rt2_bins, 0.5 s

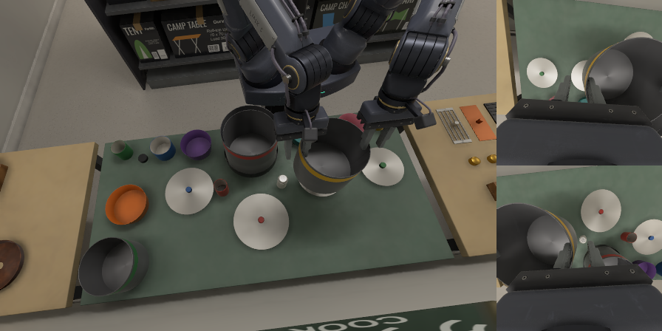R 493 -165 303, 27 -1 -96, -8 -100 -1, 32. L 511 30 302, 26 -3 -97, -10 -100 1, 33. Base. Camera 728 -319 831, -40 5 -92, 21 98 -4

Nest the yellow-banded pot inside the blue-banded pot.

0 67 65 159 128 128 128 185 67 65 159 128 128 128 184 128 128 128
